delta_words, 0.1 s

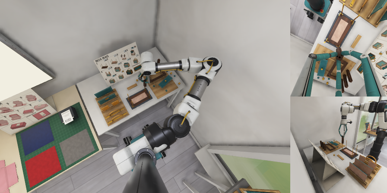R -3 933 499, -4 100 1, -50 -3 87, 16, tips 0 -11 199, 14 8 200, -14 8 200. Base. Camera 1156, 0 93 36, 100 0 0

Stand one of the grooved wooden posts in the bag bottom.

R right 1 down 37 away 1 tipaway 0 close 15t500504499i490497497m510496497 B500500500
